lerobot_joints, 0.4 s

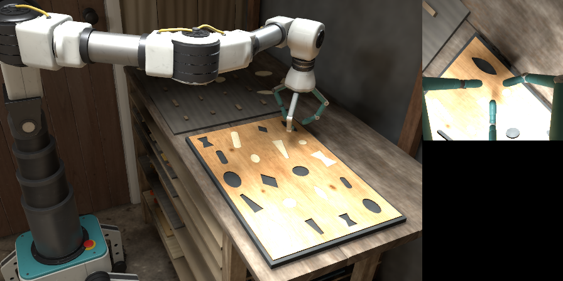R joints 90 40 -95 71 92 -83 108, 705 -326 35, 0 3 -100, 22 -98 -3, 47, tips 0 -30 168, 26 15 168, -26 15 168. Torso joints 337. Base. Camera 32 -1200 716, 35 75 -56, 91 -42 0
{"j1.pos": 90.5, "j2.pos": 40.2, "j3.pos": -94.8, "j4.pos": 71.0, "j5.pos": 91.6, "j6.pos": -82.9, "j7.pos": 108.1, "grip.pos": 27, "thumb_x.pos": 0.0, "thumb_y.pos": -29.9, "thumb_z.pos": 167.7, "index_x.pos": 26.2, "index_y.pos": 14.7, "index_z.pos": 167.8, "middle_x.pos": -25.6, "middle_y.pos": 15.0, "middle_z.pos": 167.8, "t1.pos": 337.3, "forward.pos": 0.0, "left.pos": 0.0, "turn_left.pos": 0.0}

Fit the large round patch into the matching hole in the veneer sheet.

{"j1.pos": 90.6, "j2.pos": 32.1, "j3.pos": -95.0, "j4.pos": 77.5, "j5.pos": 91.1, "j6.pos": -82.6, "j7.pos": 119.4, "grip.pos": 27, "thumb_x.pos": 0.0, "thumb_y.pos": -29.9, "thumb_z.pos": 167.6, "index_x.pos": 26.4, "index_y.pos": 14.9, "index_z.pos": 167.6, "middle_x.pos": -25.8, "middle_y.pos": 15.2, "middle_z.pos": 167.7, "t1.pos": 337.5, "forward.pos": 0.0, "left.pos": 0.0, "turn_left.pos": 0.0}
